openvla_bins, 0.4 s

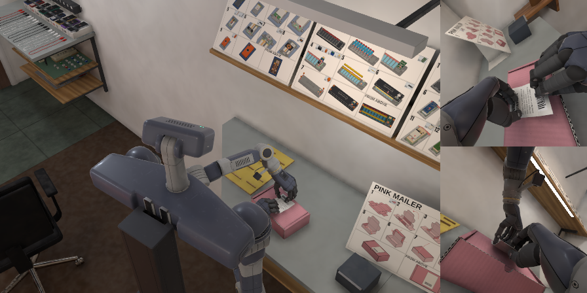R 218 254 1856, 70 8 71, 43 -84 -34, 0, tips 15 44 123, 21 56 125, 4 57 125, -12 51 121, -27 55 109. L 270 220 1902, 2 72 69, -84 -36 40, 19, tips 15 -29 125, 21 -63 125, 4 -63 125, -12 -65 122, -28 -68 109. Base. Camera 1545, -5 -73 -68

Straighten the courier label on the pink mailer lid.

128 126 127 128 128 128 19 128 122 129 128 132 128 128 132 128 128 133 128 128 132 128 128 128 128 128 128 128 63 128 128 128 128 127 128 128 127 128 128 128 128 128 128 128 128 128 128
